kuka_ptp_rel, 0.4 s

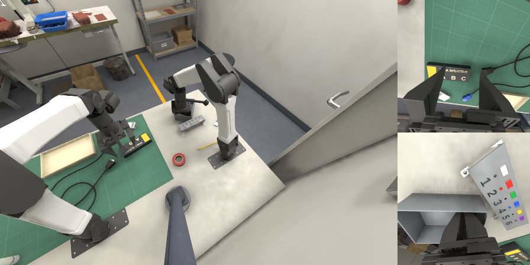R joints 14 17 109 52 88 -52, 366 -256 16, 2 4 -100, -91 42 0, 3. L joints 38 13 93 77 90 42, 268 102 111, -5 3 -100, -7 100 3, 75. Camera -100 -36 632, 46 -28 -84, -52 -86 0

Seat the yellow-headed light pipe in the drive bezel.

R: PTP_REL {A1 0.00, A2 -0.74, A3 -1.05, A4 2.70, A5 0.01, A6 0.00}
R: GRIP(2.1)
